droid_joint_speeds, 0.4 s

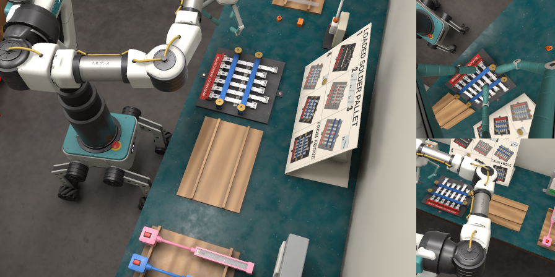R joints 94 -1 -80 88 88 -100 80, 543 183 139, 0 0 -100, 99 15 0, 45, tips 0 -29 168, 25 15 167, -25 14 167. Torso joints 284. Base. Camera 674 -793 1253, -10 45 -89, 99 15 -4

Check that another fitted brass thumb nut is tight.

done
